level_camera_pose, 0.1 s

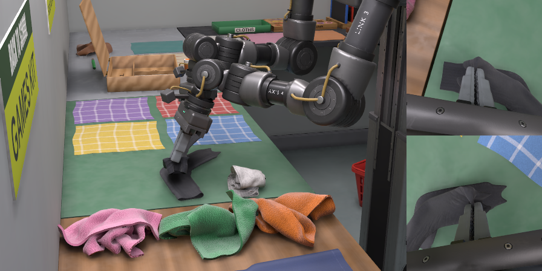R -24 548 1578, -6 100 -5, 59 8 80, 3. L -72 549 1368, -40 91 -11, -27 0 96, 3. Base. Camera 1437, 0 34 94, 100 1 0
R494637645494600495559508580003 L482637592460591489473500596003 B500500500

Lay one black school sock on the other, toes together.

R495641644496600496559506580000 L484641592460591489473500596001
